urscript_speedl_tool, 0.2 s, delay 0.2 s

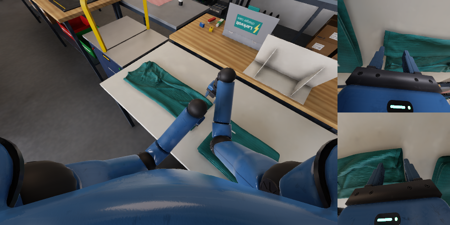R 264 647 480, -1 98 17, 71 13 -69, 55. L 131 647 327, 8 96 25, -72 -12 69, 50. Base. Head 0 60. Camera 736, 0 87 50, 100 0 0

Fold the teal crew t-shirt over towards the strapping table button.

speedl(in_tool([-0.001, 0.010, 0.064, -0.01, -0.13, 0.00]), a=5) # right
rq_move(107) # right
speedl(in_tool([0.013, -0.019, 0.063, 0.03, 0.14, 0.00]), a=5) # left
rq_move(120) # left
set_base([0.000, 0.000, 0.00])
set_head([0.00, 0.00])
